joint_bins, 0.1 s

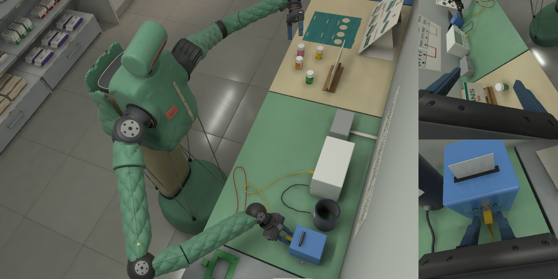R joints 60 55 -80 114 -150 63 67, 798 -246 47, 66 4 -75, 6 -100 0, 34. L joints -26 56 57 109 -64 101 -125, 454 687 296, 31 -71 -63, -61 36 -71, 110. Torso joints 744. Base. Camera 967 -737 1649, -38 41 -83, 87 47 -16

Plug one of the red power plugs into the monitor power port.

128 128 128 128 128 128 128 78 128 128 128 128 128 128 128 255 128 128 128 128
